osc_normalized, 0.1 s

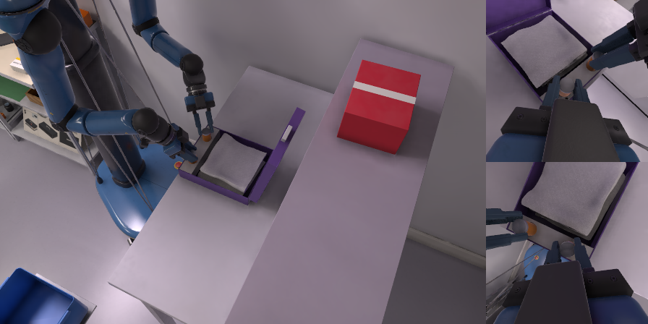R 402 -123 83, 41 28 -87, 58 -82 0, 29. L 398 -21 84, 51 -60 -61, -76 -64 0, 29. Base. Camera 883 -717 1195, -24 48 -84, 90 44 -1

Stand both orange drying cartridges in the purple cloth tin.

[0.000, 0.000, -0.029, 0.000, 0.000, 0.000, 1.00, 0.000, 0.000, -0.029, 0.000, 0.000, 0.000, 1.00, 0.000, 0.000, 0.000]
